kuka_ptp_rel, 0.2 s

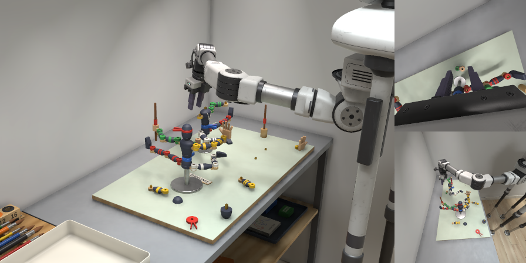R joints -25 95 90 69 93 82 -39, 914 -104 176, 22 -1 -98, -8 -100 0, 36. Torso joints 669. Base. Camera -317 1373 866, 59 -71 -38, -77 -64 1

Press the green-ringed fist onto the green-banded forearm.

PTP_REL {A1 -3.14, A2 -2.79, A3 -1.18, A4 0.64, A5 -0.47, A6 -5.36, A7 19.67}
